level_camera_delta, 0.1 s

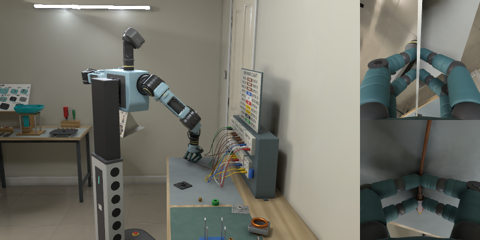R 91 718 2018, -4 100 6, -80 0 -59, 0, tips 19 -6 110, 19 7 109, -19 10 108, -19 -10 108. L -456 354 2445, -20 97 -15, 78 25 58, 0, tips 18 4 129, 19 -9 129, -19 -9 130, -19 3 129. Base. Camera 713, 0 21 98, 100 -1 0

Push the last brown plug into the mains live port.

R501471500500501500500t500503498i500495497m500497498r500503498 L500499500500500500500t500481488i500534473m500537470r500467474
